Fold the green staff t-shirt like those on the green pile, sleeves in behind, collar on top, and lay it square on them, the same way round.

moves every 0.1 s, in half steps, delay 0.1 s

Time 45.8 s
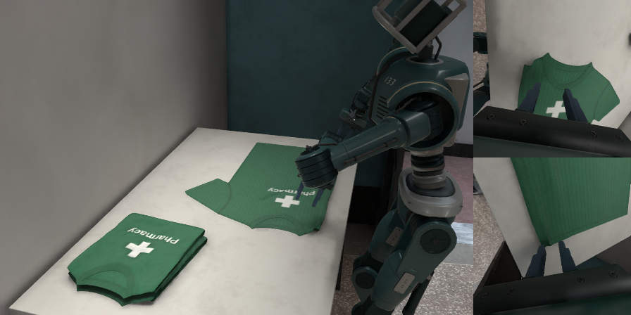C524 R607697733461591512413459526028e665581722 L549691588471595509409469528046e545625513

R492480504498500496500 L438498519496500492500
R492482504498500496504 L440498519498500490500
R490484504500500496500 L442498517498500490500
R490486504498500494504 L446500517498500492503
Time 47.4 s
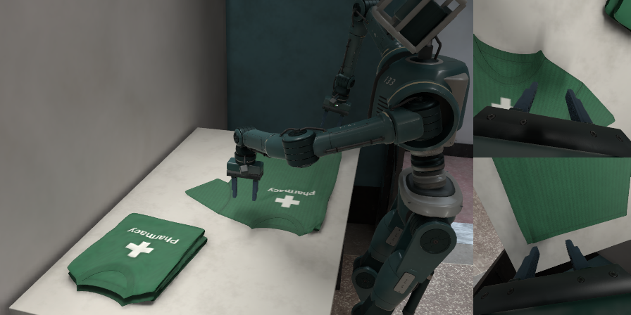C524 R595686736478597507407477528052e616561712 L502696602498600501404498529056e539623539

R492498502e490500496 L484506506500500498500
Re504500502 L490502504
R500500502500500500500
hold
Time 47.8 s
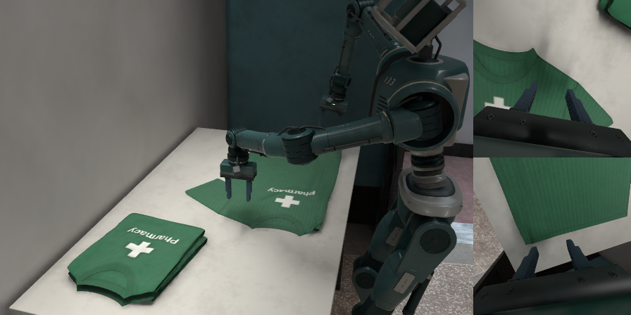C524 R593685737480598506406479528055e611561710 L499697604500600500404500529056e540624544

hold
hold
hold
R498500502
R494500510504498502500
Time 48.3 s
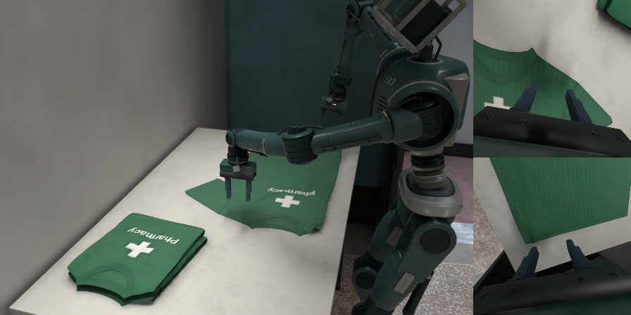C524 R593686737480598506406479528055e611561710 L498697604500600500404500529056e540624544

R488498520510494504500
R484498532514492506500
R479496542516492506500
R473494552520490508500
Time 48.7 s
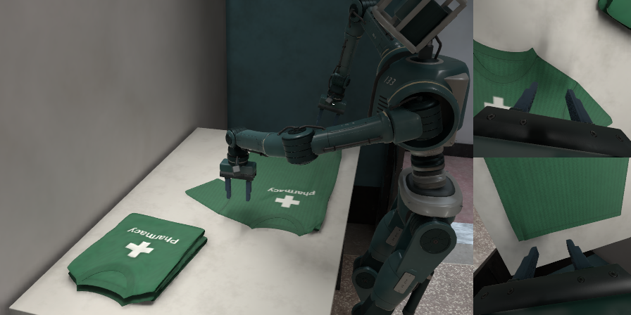C524 R590685742476596513406474522055e617562714 L498697604500600500404500529056e540624544

R469490562526488508500
R469488570528490506500
R471484576530492504500e564532529
R473482578534492505500e578544533
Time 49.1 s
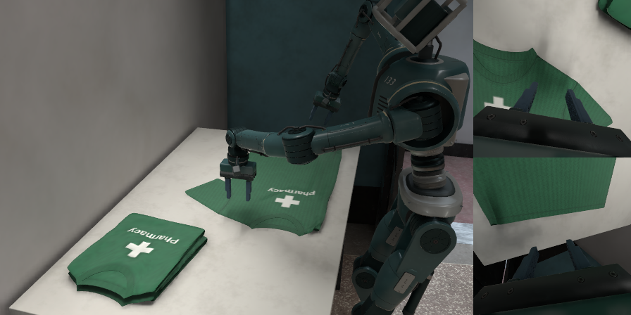C524 R584682757470591529406466509055e629567720 L499697604500600500404500529056e540624544

R479482580532496500500e576554533
R481480582532500496500e570566531
R489484576528502492500e564576527 L500502500
R497490568524504488500e556586523
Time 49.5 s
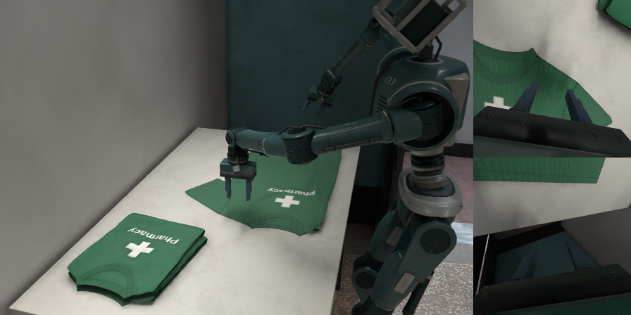C524 R579678774470582549406466499055e644581727 L498697604500600500404500529056e540624544

R503496556516506482500e544596519
R507506542508508478500e532600512
R510516526500506476500e516604508
R506524510492506476500
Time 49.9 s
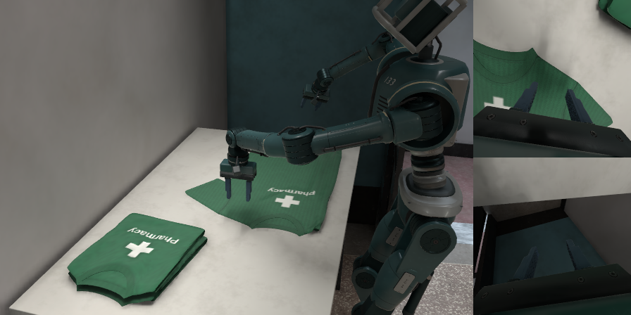C524 R581678785484580557402480502055e652603729 L499697604500600500404500529056e540624544

R494528500486510484500
R480528496482518496500
R466528487480522504500
R454530475478522506500e446584481
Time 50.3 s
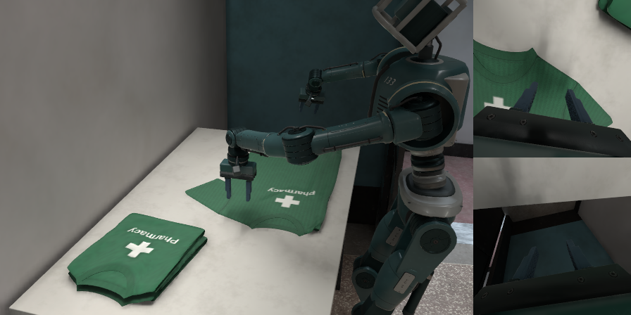C524 R578684785496588547402489513055e646624728 L499697604500600500404500529056e540624544

R447530463476520506500e436574479
R439526451474514504500e428558477
R435520443474510502500e426544475
R435514437474506502500e426536473
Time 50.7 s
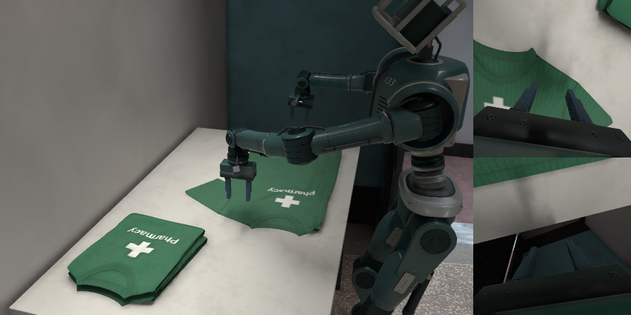C524 R566690776499596529405490528055e630638723 L498697604500600500404500529056e540624544

R435508435474502500500e428526473
R441504437476500500500e432518473
R447498441480500500500e442512475
R453496447484498498500e450504479
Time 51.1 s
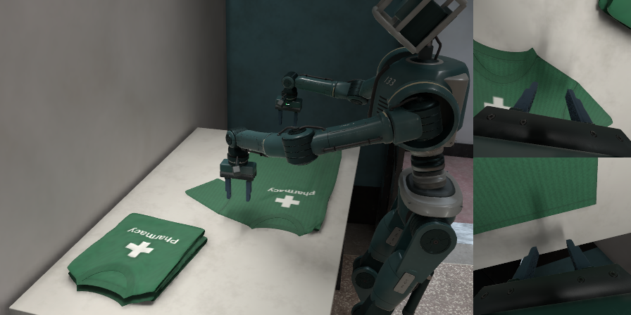C524 R552692762499599510405496531055e616642717 L498697604500600500404500529056e540624544

R463494455486496498500e458502481
R473494466490496500500
R482496478494498500500
R492498488
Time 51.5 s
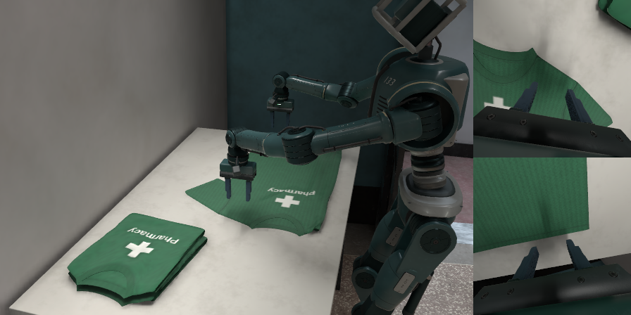C524 R545691753500600502404499529055e610642714 L498697604500600500404500529056e540624544

hold
hold
hold
R500504502 L500502500
R500508500 L500506500
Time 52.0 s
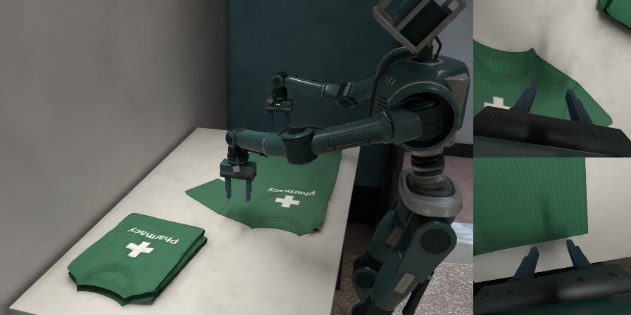C524 R544691752500600500404500529055e609642714 L498697604500600500404500529056e540624544

R500512498 L500510500
R500516498 L500512500
R502522500 L500516500
R502528500 L500520500
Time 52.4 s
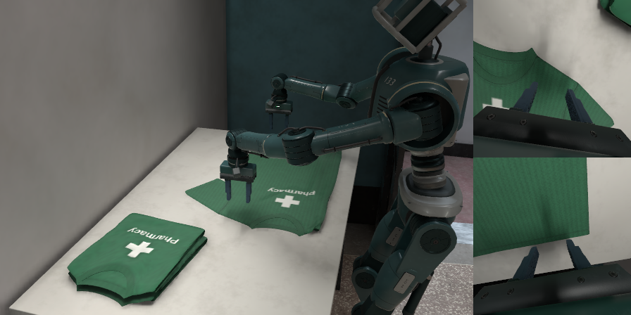C524 R544694752500600500404500529055e609643713 L498699604500600500404500529056e540626544

R502532498 L502522502
R502532498 L502524502
R502532500 L500526502
R502534500 L500526500
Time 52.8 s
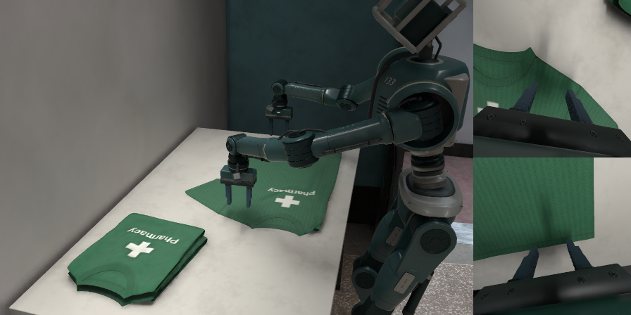C524 R544701751500600500404500529055e608645712 L499704604500600500404500529056e541628546

R502534498 L500524500
R502532498 L500524500
R502530498 L500522502
R502528500 L500520500
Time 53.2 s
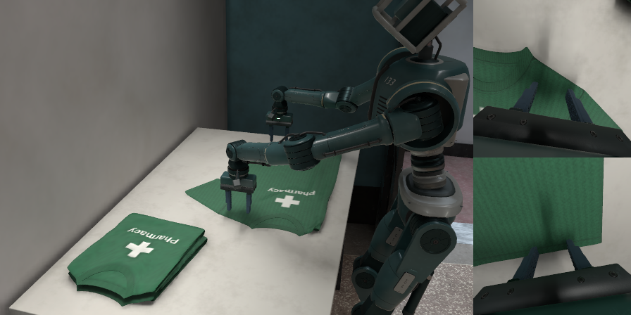C524 R545707751500600500404500529055e608646710 L499709604500600500404500529056e542630547

R502524500 L502518500
R502518500 L500516500
R500514498 L500510500
R500510500 L500506500500500500497
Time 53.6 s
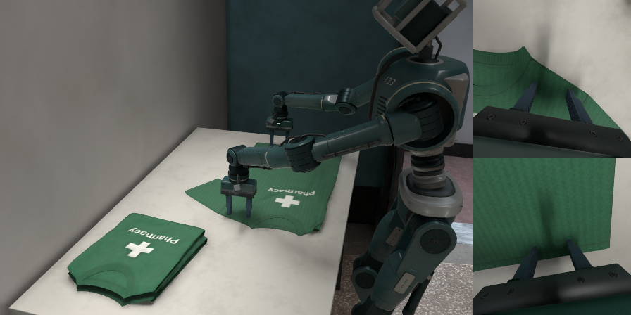C524 R545713751500600500404500529055e607647709 L499714604500600500404500529056e543633549

L500504500500500500496
hold
L500504500498500500503
hold
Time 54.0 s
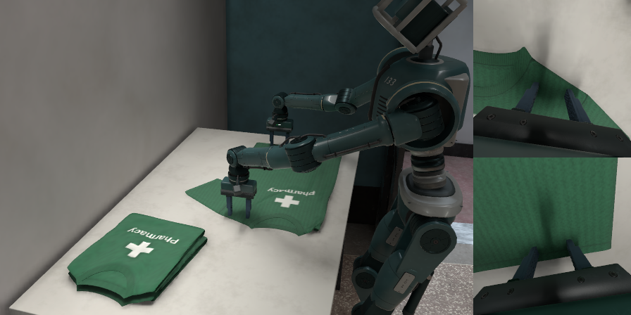C524 R545713751500600501404500529055e607647709 L499714604500600500404500529052e543633549

hold
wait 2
R502504498498500500497 L502504500500500500497
R504504498498500500493 L504504500500500500494
L504504498
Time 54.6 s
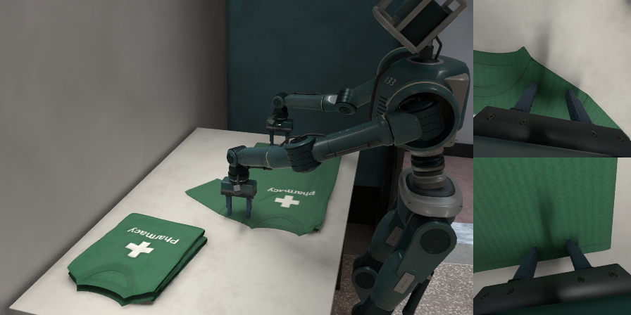C524 R545713751500600500404500529052e607647709 L499714604500600500404500529054e543633549

R504504498500500500497 L504504498500500498497
R506504498 L506504498
R506506498500500498496 L506504498500500500496
R506506498 L506504498
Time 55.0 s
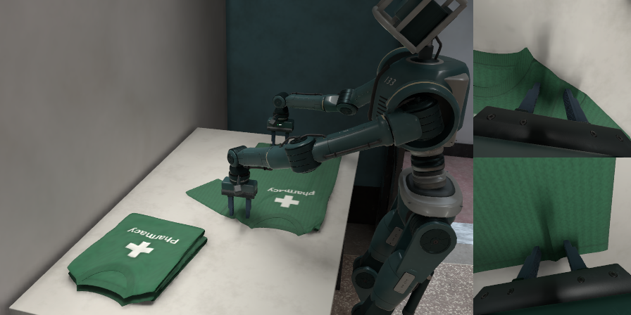C524 R546713751499600500404499529045e608648709 L500714604500600500404500529046e543633549

R506504498500500500497 L504504498500498500497
L504504498
R506506500500500498496 L504504498500500498496
R506506500 L504504498
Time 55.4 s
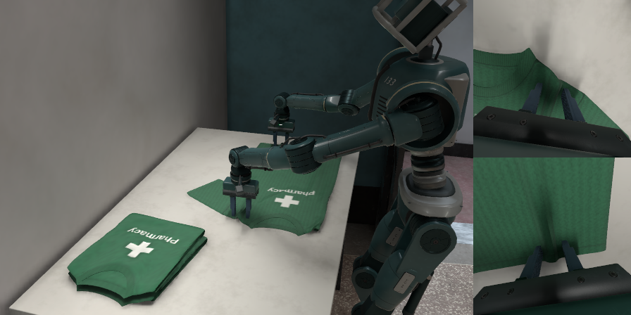C524 R547713750499600500404499529035e610649710 L501714604500600500404500528035e543633547

R506504498500500500497 L504504498498500500497
L506504496
R506506500498500498497 L506504496500500500497
R506506500 L504504498
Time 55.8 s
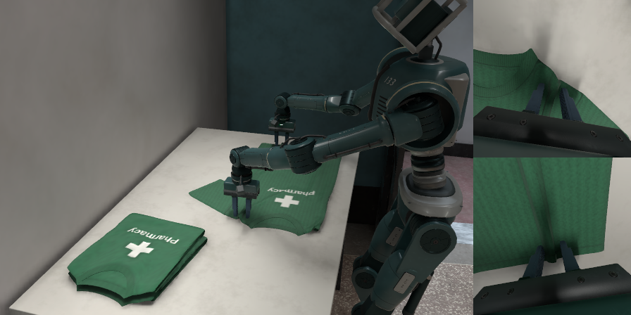C524 R548713750499600500404499529029e611649710 L502714603500600500404500529029e543633546

R506504498500500500496 L504504498500500498496
L506504498
R506506498500500500497 L504504498498500500497
R506506498 L504504496
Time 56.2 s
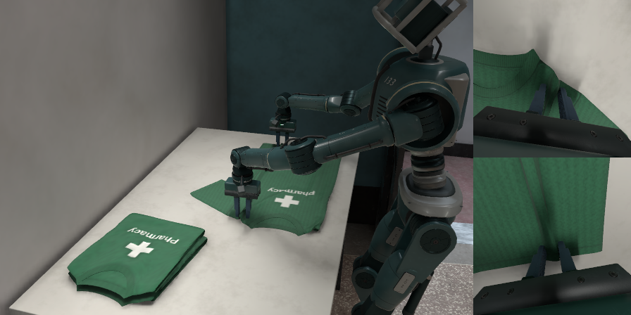C524 R548713750499600500404499528025e612649710 L502714603500600501404500529025e542633546

R506506498500500498496 L504504496500500500496
R506504498 L504504498
R506506500500502498497 L504504498500500500497
R506506500 L506504498
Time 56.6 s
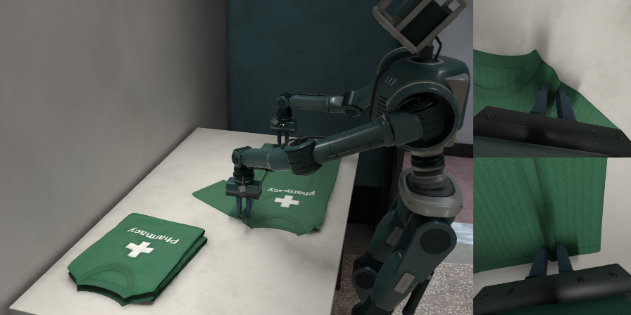C524 R549713750500600500404499528018e613650710 L503714603500600501404500529018e542633545

R506506498498500500496 L504504498498500498496
R506506498 L504504498
R506506498500500498497 L504504498500500500497
L506504498
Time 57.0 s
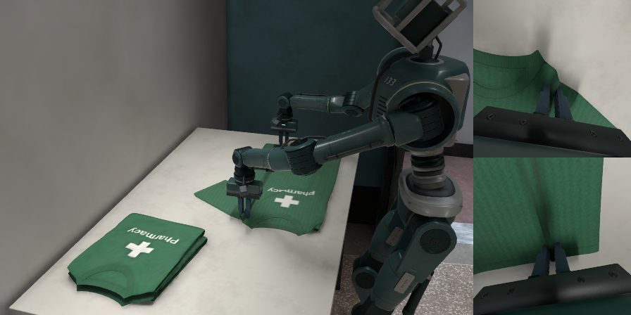C524 R550713749499600500404499529008e614650711 L504714603500600500404500529007e542633544

R506506500500500498497 L506504498500500500497
R508506500
R508506498 L504504498
L504504498498500498503
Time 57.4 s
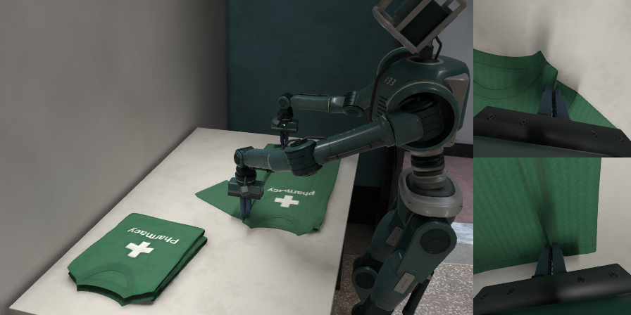C524 R551713749500600500404500529004e615651711 L505714602500600501404499529004e542632543

hold
R502506500500500500490
L500504498500500500500
hold
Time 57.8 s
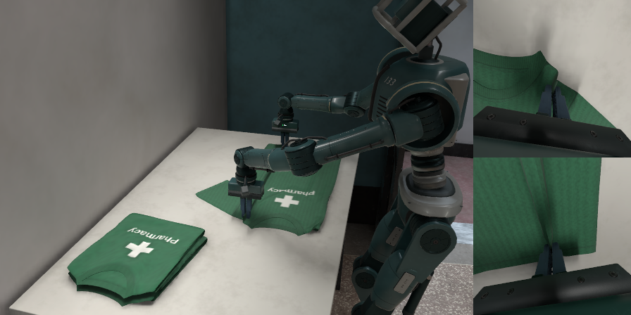C524 R551713749499600500404499529004e616651711 L505714602500600500404500529005e542632543

hold
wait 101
R502502500 L502502498
R502500500 L502500498
R502494500 L502494498
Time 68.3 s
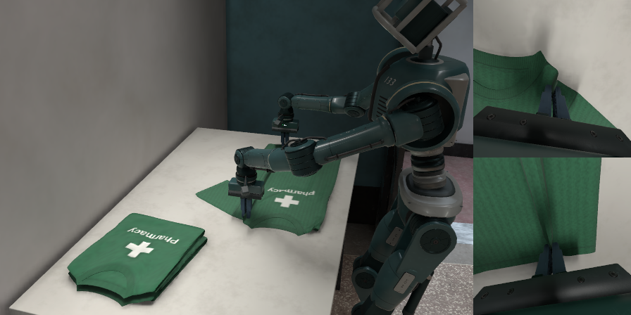C524 R551713749500600500404500529004e616651711 L505713602500600500404500529005e542632543

R504486500 L502486498
R504478500 L502478498
R504474500 L502472498
R504468500 L504468498
